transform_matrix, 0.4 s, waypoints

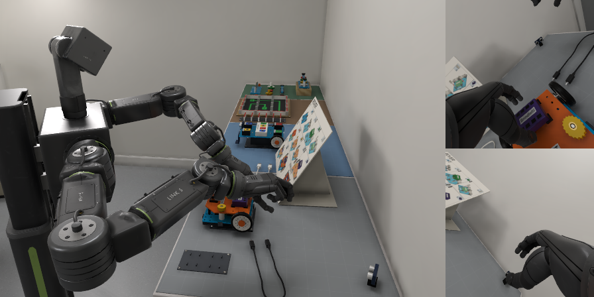R 481 -393 189, 56 -10 -82, 81 -13 57, 36, tips 13 15 104, 20 63 105, 5 64 105, -8 34 56, -17 33 50. L 483 -157 96, 4 -2 -100, -87 50 -5, 58, tips 13 -4 104, 21 -75 105, 6 -75 105, -8 -35 53, -18 -33 49. Base. Camera 90 -1062 645, 32 87 -38, 93 -36 -1
right matrix: 0.164 0.809 0.564 0.481 0.986 -0.132 -0.098 -0.393 -0.005 0.573 -0.820 0.189; gripper: 0.036; thumb: 0.013 0.015 0.104; index: 0.020 0.063 0.105; middle: 0.005 0.064 0.105; ring: -0.008 0.034 0.056; little: -0.017 0.033 0.050
left matrix: -0.499 -0.866 0.041 0.483 -0.867 0.498 -0.024 -0.157 0.000 -0.047 -0.999 0.096; gripper: 0.058; thumb: 0.013 -0.004 0.104; index: 0.021 -0.075 0.105; middle: 0.006 -0.075 0.105; ring: -0.008 -0.035 0.053; little: -0.018 -0.033 0.049
base: 0.000 0.000 0.000

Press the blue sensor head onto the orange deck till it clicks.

right matrix: 0.454 0.739 0.498 0.558 0.891 -0.372 -0.260 -0.457 -0.007 0.562 -0.827 0.151; gripper: 0.019; thumb: 0.013 0.029 0.101; index: 0.019 0.054 0.104; middle: 0.005 0.055 0.103; ring: -0.008 0.033 0.055; little: -0.017 0.033 0.049
left matrix: -0.525 -0.800 0.291 0.482 -0.851 0.492 -0.185 -0.107 0.005 -0.344 -0.939 0.126; gripper: 0.046; thumb: 0.013 -0.010 0.104; index: 0.020 -0.069 0.105; middle: 0.006 -0.070 0.105; ring: -0.008 -0.034 0.055; little: -0.018 -0.033 0.050
